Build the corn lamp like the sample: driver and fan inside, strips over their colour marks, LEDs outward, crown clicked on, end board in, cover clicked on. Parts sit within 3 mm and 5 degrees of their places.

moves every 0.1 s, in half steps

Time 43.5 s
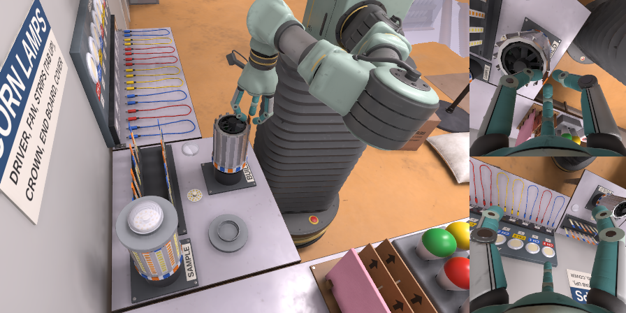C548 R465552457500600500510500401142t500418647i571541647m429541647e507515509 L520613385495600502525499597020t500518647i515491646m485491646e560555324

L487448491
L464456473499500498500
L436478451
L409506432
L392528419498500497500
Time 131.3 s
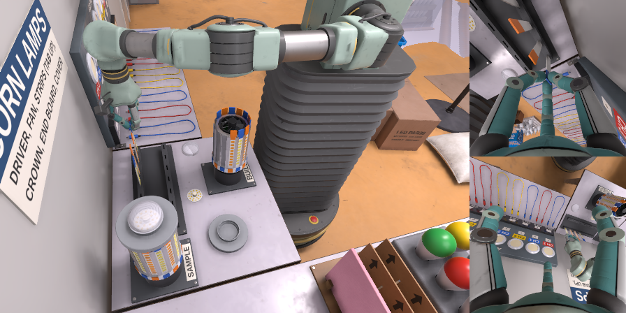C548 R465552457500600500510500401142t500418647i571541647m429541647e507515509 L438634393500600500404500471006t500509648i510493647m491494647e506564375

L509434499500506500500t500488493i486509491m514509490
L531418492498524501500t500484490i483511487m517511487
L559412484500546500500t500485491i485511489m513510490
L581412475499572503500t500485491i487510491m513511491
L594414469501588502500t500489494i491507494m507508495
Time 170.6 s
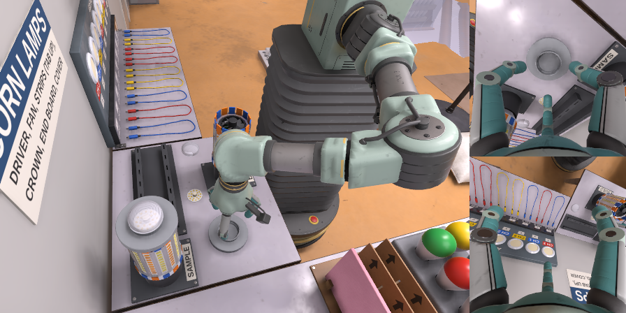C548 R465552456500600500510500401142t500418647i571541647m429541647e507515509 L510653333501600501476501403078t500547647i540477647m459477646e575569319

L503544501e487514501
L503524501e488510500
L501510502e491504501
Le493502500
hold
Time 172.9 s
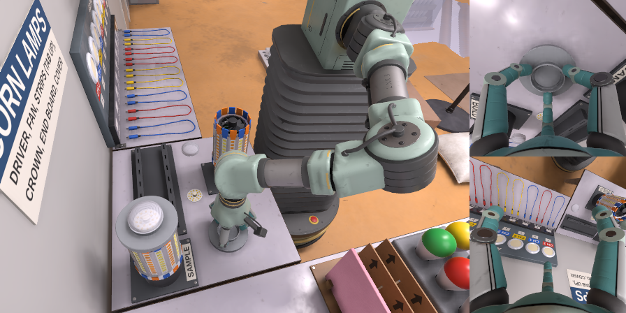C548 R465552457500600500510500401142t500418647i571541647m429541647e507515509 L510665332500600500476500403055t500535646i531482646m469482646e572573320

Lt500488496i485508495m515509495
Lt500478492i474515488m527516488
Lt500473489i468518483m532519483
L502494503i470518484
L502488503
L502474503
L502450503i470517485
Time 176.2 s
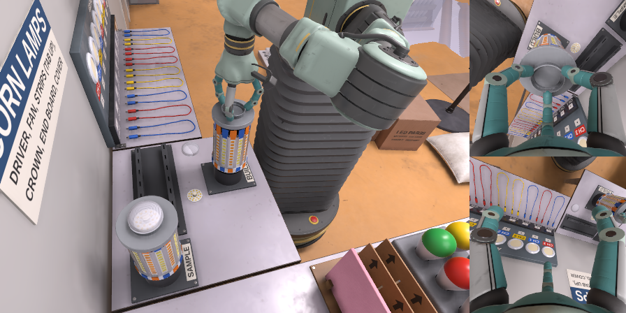C548 R465552457500600500510500401142t500418647i571541647m429541647e507515509 L509605381500600500476500403052t500533646i529483645m470482646e554549328

L501502497
L502506499
L503512501m530521483
L504516502
L502514503
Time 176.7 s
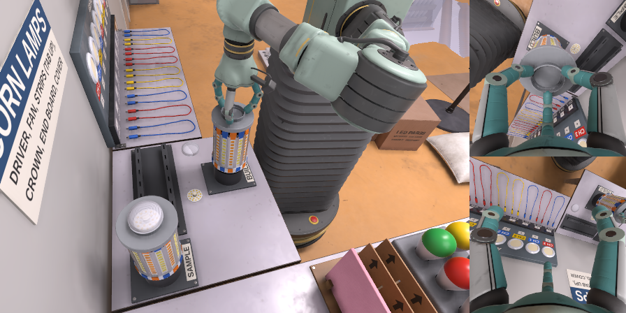C548 R465552457500600500510500401142t500418647i571541647m429541647e507515509 L509607380500600500476500403052t500533646i529483645m470483646e555551327

L502508503
hold
L502500503
hold
hold
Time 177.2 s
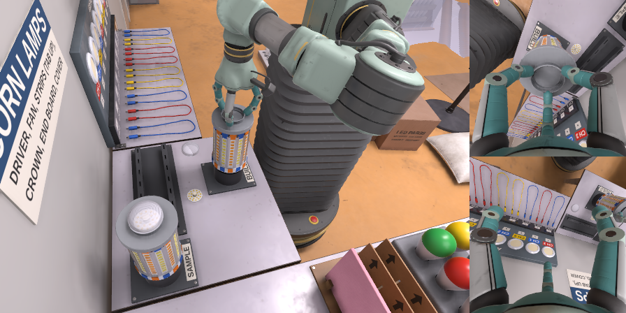C548 R465552457500600500510500401142t500418647i571541647m429541647e507515509 L509608381500600500476500403052t500533646i529483645m469483646e555551327

hold
hold
hold
L503502501i472518486
L503508501
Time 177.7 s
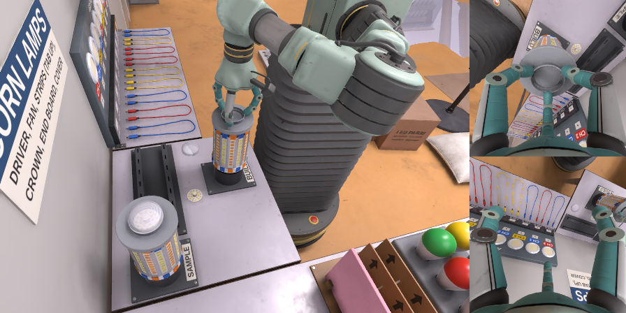C548 R465552457500600500510500401142t500418647i571541647m429541647e507515509 L509608381500600500476500403052t500533646i529483645m469483646e555551327

L503510501
L503514501
L502518499
L502520499
L502522499i470518485m531518485
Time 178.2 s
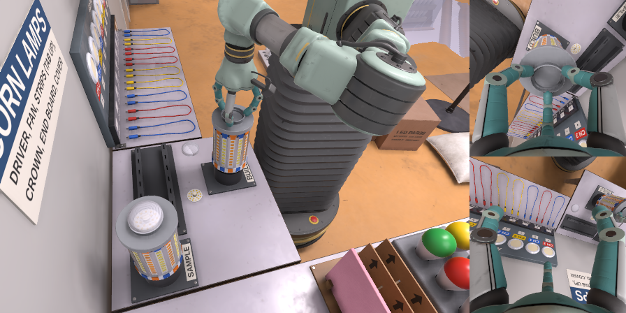C548 R465552457500600500510500401142t500418647i571541647m429541647e507515509 L509609381499600500476500403052t500533646i529483645m470483645e555552327

hold
hold
hold
hold
L502518499
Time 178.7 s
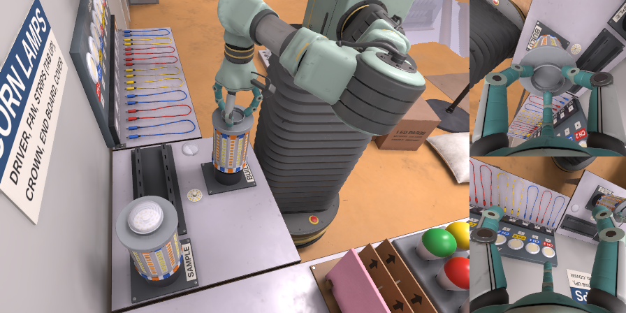C548 R465552457500600500510500401142t500418647i571541647m429541647e507515509 L509609381499600500476500403052t500533646i529483645m470482645e555552327

L502514499
L502508499
L502504499
L502500499
L502496499
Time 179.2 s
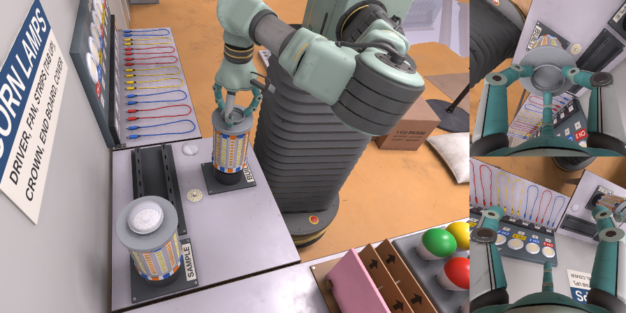C548 R465552457500600500510500401142t500418647i571541647m429541647e507515509 L509609381500600500476500403052t500533646i529483645m470482646e555552327

L503494501
hold
L504494502
hold
hold
hold
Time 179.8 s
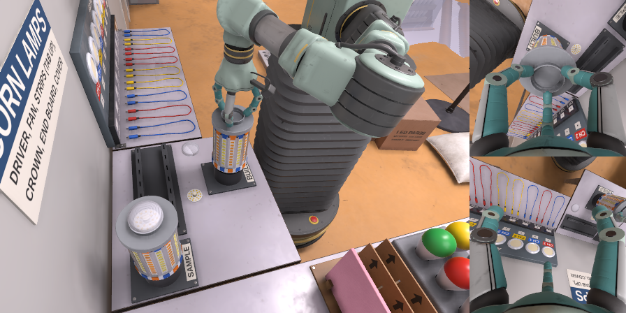C548 R465552457500600500510500401142t500418647i571541647m429541647e507515509 L509609380500600500476500403053t500533646i529483646m469482646e555552327

hold
Lt500487496i484510494m517510494
L503496501t500499500i499500500m501500500
Lt500502500i501499500m499499500
L503494501t500503500i502499500m498499500
L501488502t500504500i503499500m498499500
L502480503t500506500i505498500m495498500
L502468503t500506500i505498500m495498500
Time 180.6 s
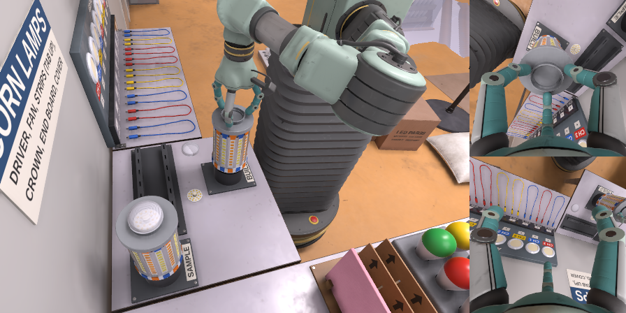C548 R465552457500600500510500401142t500418647i571541647m429541647e507515509 L509607380500600500476500403064t500539646i534480646m465479646e555551327

L502462503m497499500
L502460503
L501468502
L504478502t500501501i501500501
hold
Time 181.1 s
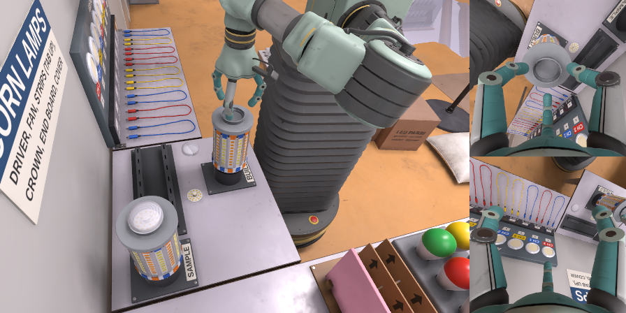C548 R465552457500600500510500401142t500418647i571541647m429541647e507515509 L509601380500600500476500403070t500543646i537479646m463478646e555548328

hold
hold
L496498498t500495500i496502500m503502501
L487498491t500488500i489506500m510506501
L469498477500504500500t500487500
L453498463500506500500t500487500i489506500m511507500
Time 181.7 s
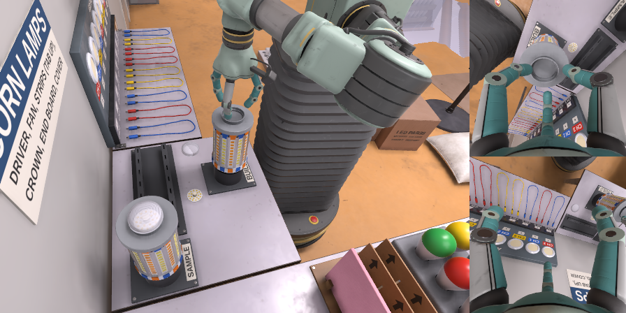C548 R465552457500600500510500401142t500418647i571541647m429541647e507515509 L507601379500600500476500403053t500533647i530483647m470482647e555548328

L429504443500510500500t500489500i489506500m511507500
L410512429500512500500t500493498i491505497m509506497
L405538425498512501500t500497499i497502499m503502499
L414564431498512501500t500494498i494504497m507504497
L437600450498514501500t500486495i484509493m516509493e467540507
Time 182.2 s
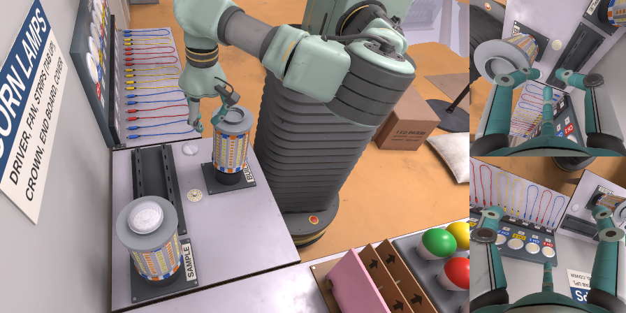C548 R465552457500600500510500401142t500418647i571541647m429541647e507515509 L490606366501600501469501405030t500522646i520489645m480489646e551550330

L459624469499514503500t500499500i498501500m502501500e473552503
L481642486499516503500t500492497i489506495m511506495
L493650497499514503500t500508504i509495505m492495505
L501650502499514503500i507496504
L502646503498514501500t500507503
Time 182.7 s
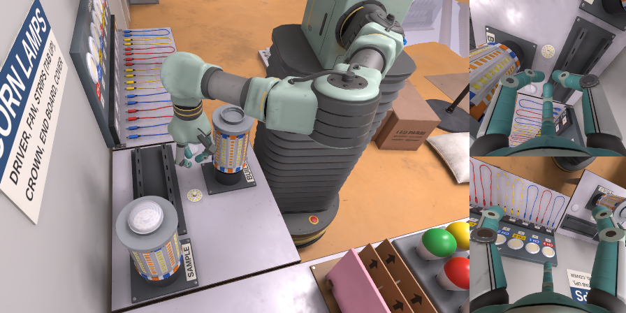C548 R465552457500600500510500401142t500418647i571541647m429541647e507515509 L485634361500600500459500409020t500519646i515491645m485492645e547562329

L502632503498514501500
L502612503500512500500
L504586502
L504564502501504502500
L503540501
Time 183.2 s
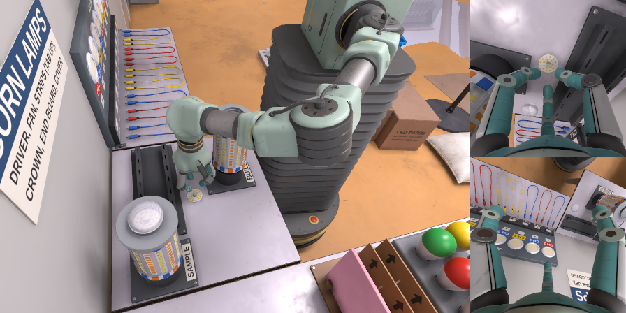C548 R465552457500600500510500401142t500418647i571541647m429541647e507515509 L485657361501600500452500412027t500522647i519489647m481489647e544573331

L501522502
hold
hold
L502498503
hold
hold
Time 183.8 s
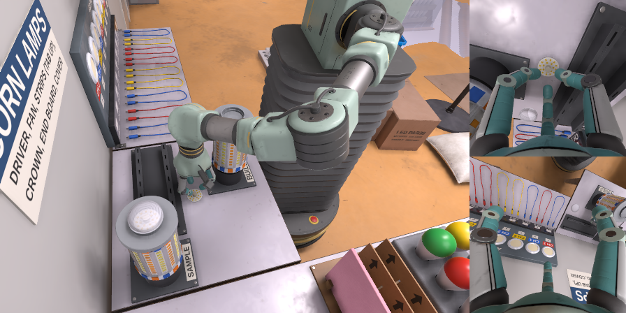C548 R465552457500600500510500401142t500418647i571541647m429541647e507515509 L485660361500600500452500412027t500522647i519489647m481489647e543575331

hold
L502500499
L503506498
L503518498
L503528498
L503534501
L503530501
